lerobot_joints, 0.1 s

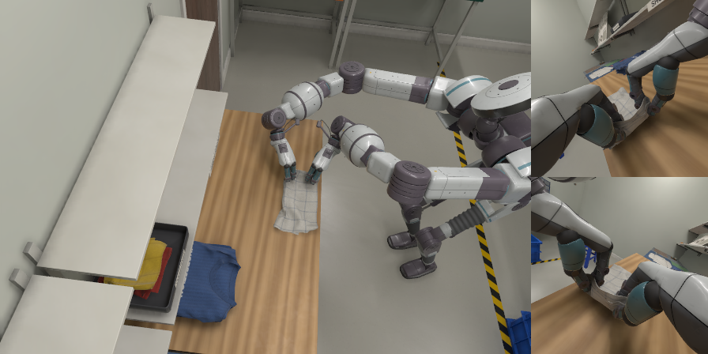R joints 113 42 -80 70 130 -72 -65, 830 -162 822, -15 24 -96, 7 97 23, 0, tips 21 50 153, 31 67 155, 6 66 154. L joints 137 0 -113 95 64 -104 150, 746 -133 823, 28 8 -96, -57 -79 -24, 0, tips 21 -50 153, 31 -67 155, 6 -65 155. Torso joints 293. Base. Camera 1257 766 2194, -19 -55 -81, -97 23 7
{"right_j1.pos": 112.9, "right_j2.pos": 41.6, "right_j3.pos": -79.7, "right_j4.pos": 70.4, "right_j5.pos": 129.6, "right_j6.pos": -71.9, "right_j7.pos": -64.6, "right_grip.pos": 0, "right_thumb_x.pos": 21.2, "right_thumb_y.pos": 49.6, "right_thumb_z.pos": 153.0, "right_index_x.pos": 30.5, "right_index_y.pos": 67.2, "right_index_z.pos": 155.2, "right_middle_x.pos": 5.8, "right_middle_y.pos": 66.4, "right_middle_z.pos": 153.7, "left_j1.pos": 136.5, "left_j2.pos": -0.2, "left_j3.pos": -113.2, "left_j4.pos": 94.6, "left_j5.pos": 64.4, "left_j6.pos": -104.4, "left_j7.pos": 150.3, "left_grip.pos": 0, "left_thumb_x.pos": 20.9, "left_thumb_y.pos": -50.2, "left_thumb_z.pos": 153.4, "left_index_x.pos": 30.6, "left_index_y.pos": -67.1, "left_index_z.pos": 155.4, "left_middle_x.pos": 6.2, "left_middle_y.pos": -65.1, "left_middle_z.pos": 154.6, "t1.pos": 292.7, "forward.pos": 0.0, "left.pos": 0.0, "turn_left.pos": 0.0}

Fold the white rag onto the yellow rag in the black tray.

{"right_j1.pos": 112.4, "right_j2.pos": 42.0, "right_j3.pos": -79.4, "right_j4.pos": 70.3, "right_j5.pos": 129.9, "right_j6.pos": -72.0, "right_j7.pos": -65.3, "right_grip.pos": 0, "right_thumb_x.pos": 22.8, "right_thumb_y.pos": 61.0, "right_thumb_z.pos": 149.0, "right_index_x.pos": 29.6, "right_index_y.pos": 56.1, "right_index_z.pos": 151.3, "right_middle_x.pos": 6.1, "right_middle_y.pos": 63.3, "right_middle_z.pos": 152.1, "left_j1.pos": 136.8, "left_j2.pos": -1.0, "left_j3.pos": -114.1, "left_j4.pos": 94.4, "left_j5.pos": 64.6, "left_j6.pos": -104.3, "left_j7.pos": 151.0, "left_grip.pos": 0, "left_thumb_x.pos": 22.4, "left_thumb_y.pos": -61.9, "left_thumb_z.pos": 149.9, "left_index_x.pos": 29.7, "left_index_y.pos": -57.7, "left_index_z.pos": 152.0, "left_middle_x.pos": 6.4, "left_middle_y.pos": -62.1, "left_middle_z.pos": 153.0, "t1.pos": 292.8, "forward.pos": 0.0, "left.pos": 0.1, "turn_left.pos": 0.0}
